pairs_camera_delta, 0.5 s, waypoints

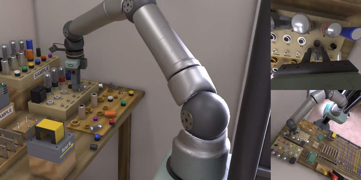R -236 -20 1380, -3 90 44, 13 -44 89, 33. Camera 660, 3 -90 -44

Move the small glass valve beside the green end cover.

position x=+0 y=+1 z=+0 grip=-33
